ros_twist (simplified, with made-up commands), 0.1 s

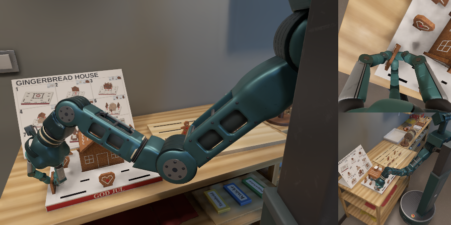R 214 572 51, 28 18 -94, 37 -93 -7, 6, tips 0 -15 153, 8 5 152, -9 5 150. Base. Camera -325 243 448, 93 0 -36, -1 -100 -2

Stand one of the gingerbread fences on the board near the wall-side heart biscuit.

twist: {linear: {x: 0.000, y: 0.000, z: 0.000}, angular: {x: 0.00, y: 0.00, z: 0.00}}
gripper: {position: 0.008}
thumb: {thumb_x: 0.000, thumb_y: 0.000, thumb_z: 0.000}
index: {index_x: 0.000, index_y: 0.000, index_z: 0.000}
middle: {middle_x: 0.000, middle_y: 0.000, middle_z: 0.000}
cmd_vel: {linear: {x: 0.000, y: 0.000}, angular: {z: 0.00}}
